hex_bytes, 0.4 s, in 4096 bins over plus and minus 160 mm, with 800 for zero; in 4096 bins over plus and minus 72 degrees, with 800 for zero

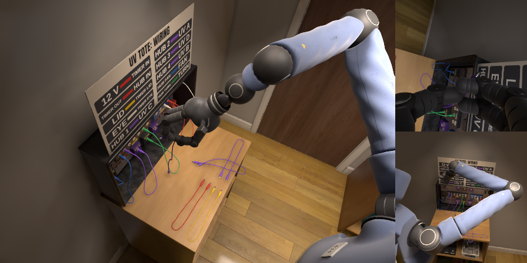R -40 630 460, -67 74 -6, -72 -64 28, 0, tips 0 -8 159, 15 2 158, -15 6 160. Base. Camera 1132, 5 79 61, 100 -7 0

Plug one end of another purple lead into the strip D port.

97A96065C7F080783FFF68007D482680082281780081A813800800800
